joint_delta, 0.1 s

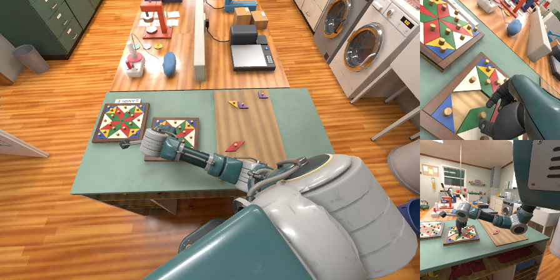R joints 17 14 -40 102 -13 -91 65, 507 -59 48, 0 -1 -100, 89 -45 0, 12, tips 15 27 124, 15 65 125, 7 44 71, -10 41 63, -22 40 57. Torso joints 850. Base. Head -32 60. Camera 109 -37 694, 42 -26 -87, -52 -85 0

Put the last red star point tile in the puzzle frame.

R505505506525509475483499t500501500i500501500m500500503r500500501l501499501 B500500500
